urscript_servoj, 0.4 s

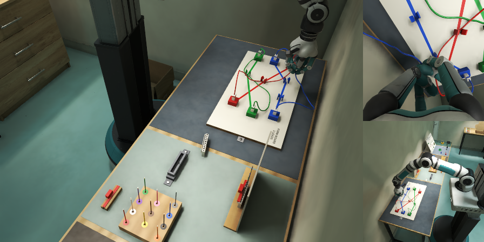R joints 5 66 72 -3 42 -93, 692 -68 881, -1 -3 -100, 0 100 -3, 19, tips 0 29 98, 8 0 143, 6 -10 116, -5 -11 115, -8 1 143. Torso joints 839. Base. Camera 511 -1080 1582, -19 65 -73, 96 28 -1
servoj([0.0960, 1.1568, 1.2632, -0.0496, 0.7254, -1.6261])
rq_move(225)
set_thumb([0.000, 0.029, 0.098])
set_index([0.008, 0.000, 0.143])
set_middle([0.006, -0.010, 0.116])
set_ring([-0.005, -0.011, 0.115])
set_little([-0.008, 0.001, 0.143])
set_torso([0.839])
set_base([0.000, 0.000, 0.0000])

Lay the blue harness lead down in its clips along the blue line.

servoj([0.0578, 1.1681, 1.3019, -0.2035, 0.7020, -1.2548])
rq_move(217)
set_thumb([0.000, 0.028, 0.100])
set_index([-0.005, 0.001, 0.135])
set_middle([-0.009, -0.012, 0.101])
set_ring([0.009, -0.014, 0.100])
set_little([0.005, 0.002, 0.135])
set_base([0.000, 0.000, 0.0001])
